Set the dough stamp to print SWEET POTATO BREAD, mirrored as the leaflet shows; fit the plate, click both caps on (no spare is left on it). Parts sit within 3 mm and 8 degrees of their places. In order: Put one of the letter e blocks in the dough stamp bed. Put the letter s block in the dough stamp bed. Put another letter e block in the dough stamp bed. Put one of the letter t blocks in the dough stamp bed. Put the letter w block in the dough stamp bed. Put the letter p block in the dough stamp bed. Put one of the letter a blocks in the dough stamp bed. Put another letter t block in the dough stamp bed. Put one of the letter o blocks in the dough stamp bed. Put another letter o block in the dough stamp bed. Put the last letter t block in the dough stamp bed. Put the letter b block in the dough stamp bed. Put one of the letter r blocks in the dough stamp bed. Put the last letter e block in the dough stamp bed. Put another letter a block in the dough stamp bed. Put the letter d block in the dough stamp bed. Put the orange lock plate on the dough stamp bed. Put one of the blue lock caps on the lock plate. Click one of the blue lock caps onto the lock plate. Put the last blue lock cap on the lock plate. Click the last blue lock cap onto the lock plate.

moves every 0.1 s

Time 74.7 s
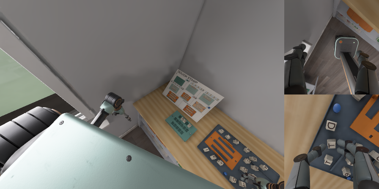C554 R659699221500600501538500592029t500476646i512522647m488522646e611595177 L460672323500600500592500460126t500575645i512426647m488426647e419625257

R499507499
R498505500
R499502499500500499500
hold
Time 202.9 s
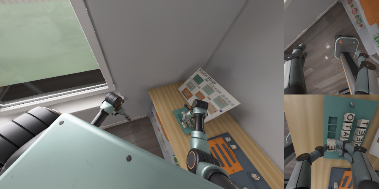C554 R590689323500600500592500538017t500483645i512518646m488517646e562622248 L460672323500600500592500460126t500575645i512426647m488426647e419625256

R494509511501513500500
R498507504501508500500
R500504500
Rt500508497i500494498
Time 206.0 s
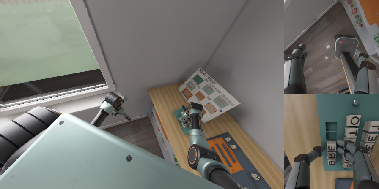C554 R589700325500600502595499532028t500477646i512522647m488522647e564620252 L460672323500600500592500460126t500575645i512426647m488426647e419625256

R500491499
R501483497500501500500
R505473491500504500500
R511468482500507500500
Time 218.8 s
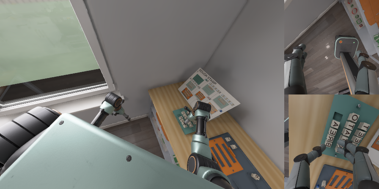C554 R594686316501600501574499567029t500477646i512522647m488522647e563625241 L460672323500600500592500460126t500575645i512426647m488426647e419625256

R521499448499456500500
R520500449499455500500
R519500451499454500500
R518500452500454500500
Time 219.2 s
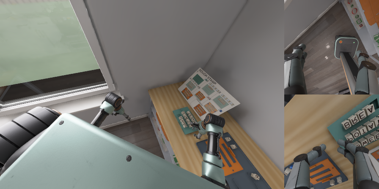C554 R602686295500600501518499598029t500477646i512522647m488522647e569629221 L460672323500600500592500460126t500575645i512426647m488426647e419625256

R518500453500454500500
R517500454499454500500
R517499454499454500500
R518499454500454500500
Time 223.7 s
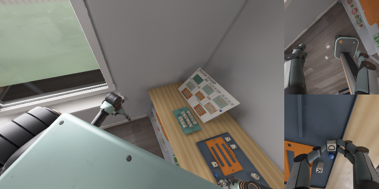C554 R629702222500600500414500449029t500477646i512522647m488522647e603594165 L460672323500600500592500460126t500575645i512426647m488426647e419625257

hold
Rt500505500m500495500
Rt500503499i500497499m500498499
Rt500508497i500494498m500494498
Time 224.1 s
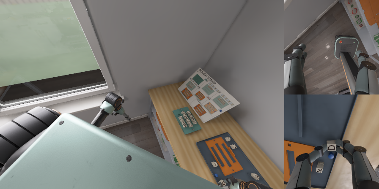C554 R629702222500600500414500449020t500481646i512518647m488518647e603594165 L460672323500600500592500460126t500575645i512426647m488426647e419625257

Rt500513495i500490496m500491497
R500495500t500511496i500491497
R500487500
R498476503500504499500
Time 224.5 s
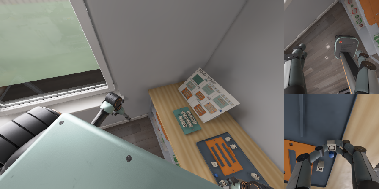C554 R629701222500600500414500449017t500483645i512517646m488517646e605591165 L460672323500600500592500460126t500575645i512426647m488426647e419625257

R496465510500510500500t500509497m500493498
R490465523500519500500
R483475538500528500500
R480487549500535500500i500493498
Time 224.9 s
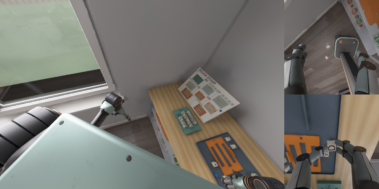C554 R625688231501600500404501472017t500482645i512517646m488517646e612584167 L460672323500600500592500460126t500575645i512426647m488426647e419625257

R479494553500540500500m500494498
R478498553500543500500t500508497
R478500554500545500500
R479500553500547500500
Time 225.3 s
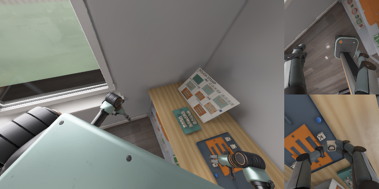C554 R617686254500600500405500532017t500482645i512517647m488517646e595612180 L460672324500600500592500460126t500575645i512426647m488426647e419625257

R479499551500548500500
R480499550500548500500
R481499548500546499500
R481499548500547499500
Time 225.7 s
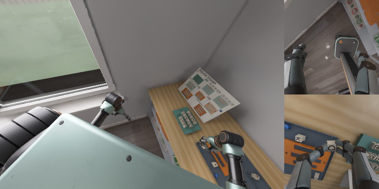C554 R609686275500600500448500585017t500482645i512517647m488517646e580626202 L460672323500600500592500460126t500575645i512426647m488426647e419625256

R480499548501548500500
R480499549501549500500
R480499548500547500500
R480499550500547500500
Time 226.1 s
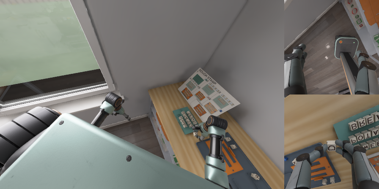C554 R601686296500600500515500599017t500482645i512517647m488517646e569629223 L460672323500600500592500460126t500575645i512426647m488426647e419625256

R480499552500547499500
R480499552500546499500
R480499550501542500500
R480499549501539500500
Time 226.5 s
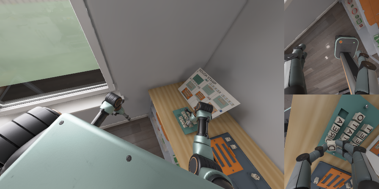C554 R593686319500600500573500569017t500482645i512517647m488517646e563623245 L460672323500600500592500460126t500575645i512426647m488426647e419625256

R483501543501532500500
R485504537501526500500
R489508528501519500500
R493509518501513500500
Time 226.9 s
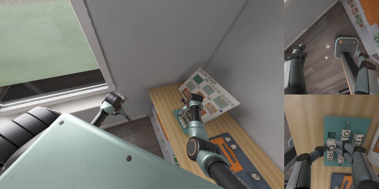C554 R587689335500600500593500536017t500482645i512517647m488517646e563614260 L460672323500600500592500460126t500575645i512426647m488426647e419625256

R496508508500508500500
R498506503500505500500
hold
R500500499501500500500
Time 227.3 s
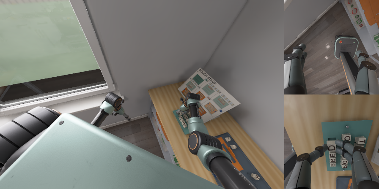C554 R586692338500600499596500528017t500482645i512517647m488517646e564611264 L460672323500600500592500460126t500575645i512426647m488426647e419625256

hold
hold
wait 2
R502499498
hold
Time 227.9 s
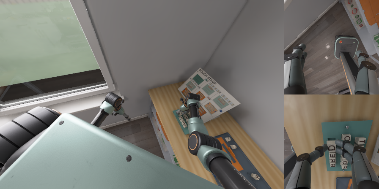C554 R586692337500600500596500528017t500482645i512517647m488517646e564612264 L460672323500600500592500460126t500575645i512426647m488426647e419625256

hold
hold
R499503499501500499500
R499509499501499499500
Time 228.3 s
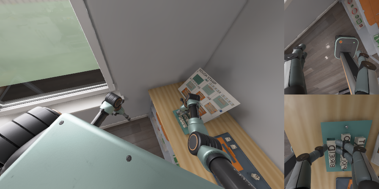C554 R586693337501600501596499528017t500482645i512517647m488517646e564612263 L460672323500600500592500460126t500575645i512426647m488426647e419625256

R499513498501499499500
R500513499
R500511498
R500509499
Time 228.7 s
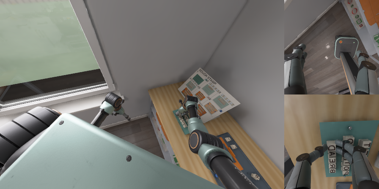C554 R586698337501600501596498529017t500482645i512517647m488517646e565610265 L460672323500600500592500460126t500575645i512426647m488426647e419625256

R500506499501500500500
R500503499
hold
hold
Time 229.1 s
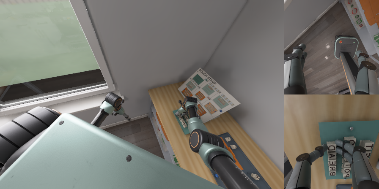C554 R586700337501600502596498529017t500482645i512517647m488517646e566610266 L460672323500600500592500460126t500575645i512426647m488426647e419625256

hold
Rt500504499i500496499m500497499
Rt500501500i500499500m500499500
Rt500498500i500502500m500502500
Rt500497500i500503500m500503500
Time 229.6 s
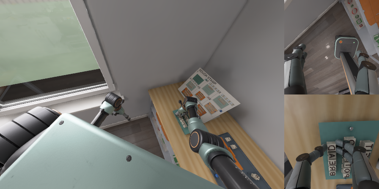C554 R586700337501600502596498529020t500481645i512518647m488518646e566610266 L460672323500600500592500460126t500575645i512426647m488426647e419625256

Rt500496500i500504500m500504500
hold
Ri500503500
Rt500499500
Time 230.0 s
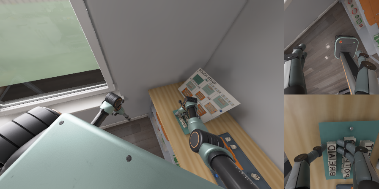C554 R586700337501600502596498529027t500477645i512522647m488522646e566610266 L460672323500600500592500460126t500575645i512426647m488426647e419625256

R500495498t500499500m500501500
R500487498
R504478495
R510469489
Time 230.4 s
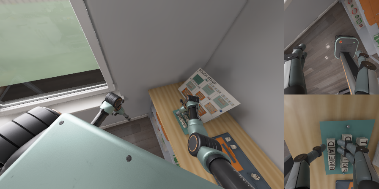C554 R587694336501600502596498529029t500477646i512523647m488522647e564612262 L460672323500600500592500460126t500575645i512426647m488426647e419625256

R518470478
R528479466499501500500
R534490459
R536496457
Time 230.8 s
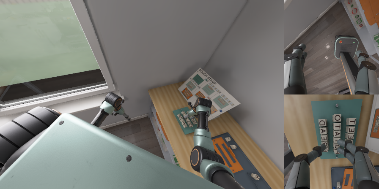C554 R598686323502600502596498528029t500477646i512523647m488522647e566620250 L460672323500600500592500460126t500575645i512426647m488426647e419625256

R537499456500501500500
R537500457500501501500
R536500458499501501500
R537499457499501500500
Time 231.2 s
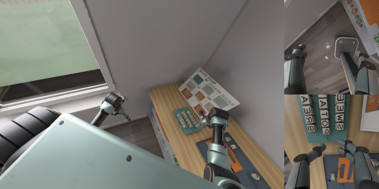C554 R613686305501600501596499527029t500477646i512523647m488522647e577625234 L460672323500600500592500460126t500575645i512426647m488426647e419625256

R535499458500501500500
R536499457500501500500
R535499458
R535499458499502501500
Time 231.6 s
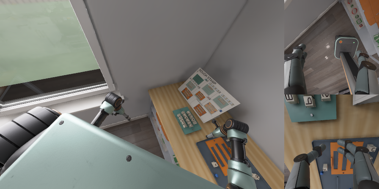C554 R629686287501600501597499526029t500477646i512523647m488522647e589623218 L460672323500600500592500460126t500575645i512426647m488426647e419625256

R535500458
R535500459
R533500460
R530501463500501500500
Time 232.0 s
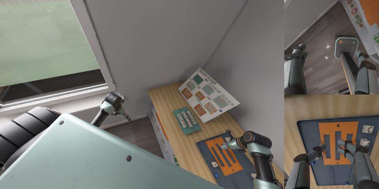C554 R643686270500600500597500525029t500477646i512523647m488522647e601616204 L460672323500600500592500460126t500575645i512426647m488426647e419625256

R523503470
R519506477
R513507485
R507507491
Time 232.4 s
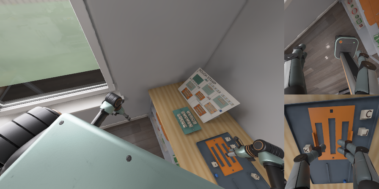C554 R650689261500600500597500524029t500477646i512523647m488522647e606611198 L460672323500600500592500460126t500575645i512426647m488426647e419625256

R502505495
hold
R499500499
hold
hold
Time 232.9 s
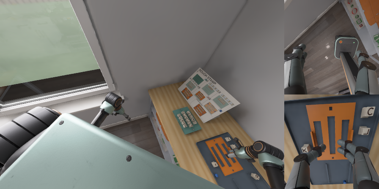C554 R651691261500600500597500524029t500477646i512523647m488522647e606611198 L460672323500600500592500460126t500575645i512426647m488426647e419625256

hold
hold
R498499500
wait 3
Rt500496501i500504501m500504501
Rt500475503i500524503m500525503
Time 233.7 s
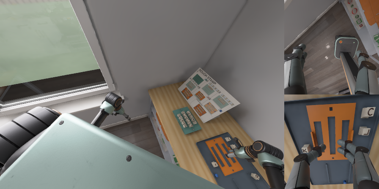C554 R650691261500600500597500524030t500476646i512523647m488523647e605612198 L460672323500600500592500460126t500575645i512426647m488426647e419625256

Rt500448497i500553497m500549499
Rt500436485i500562489m500565487
Rt500445478i500551483m500557480
Rt500467481i500535482m500537481
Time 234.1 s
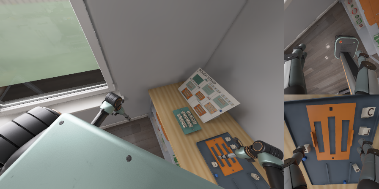C554 R650691261500600500597500524126t500414637i512583641m488584640e605612198 L460672323500600500592500460126t500575645i512426647m488426647e419625256

Ri500520487m500518488
Rt500491493
Rt500493494
Rt500497497
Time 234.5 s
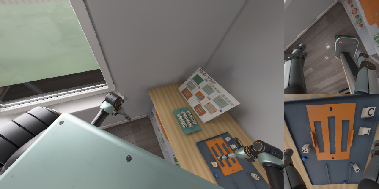C554 R650691261500600500597500524126t500399627i512602629m488602629e605612198 L460672323500600500592500460126t500575645i512426647m488426647e419625256

R499502499t500507506i500491505m500491505
R500509497t500503502i500499501m500499501
R500517496t500508505i500494504m500494504
R501523497500501499500t500505504i500495502m500495503
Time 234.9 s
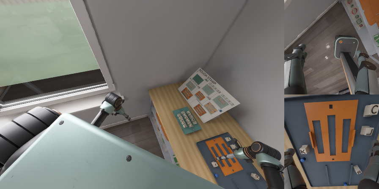C554 R650695260500600500597500524126t500403630i512599631m488599631e604613200 L460672323500600500592500460126t500575645i512426647m488426647e419625256

R501523498t500503503i500490505m500495502
R500521499500500499500t500501502i500496501m500496502
R499516499t500503503i500497502m500496502
R499510499t500506504i500495503m500495503
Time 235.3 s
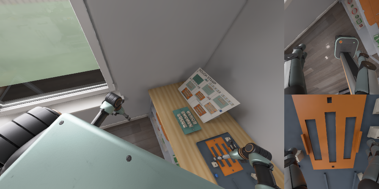C554 R651704260501600500597500523126t500407633i512591635m488592635e602616204 L460672323500600500592500460126t500575645i512426647m488426647e419625256

R499505499t500515508i500487507m500488506
Rt500503502i500499500m500498501
Rt500507504i500497502m500495503
Rt500494497i500506498m500504499
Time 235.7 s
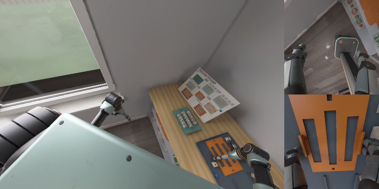C554 R651706260501600500597499523126t500415639i512585638m488586638e601616205 L460672323500600500592500460126t500575645i512426647m488426647e419625256

Rm500503499
Rt500500501i500496503m500496503
Ri500494504m500496503
Ri500494504m500496503
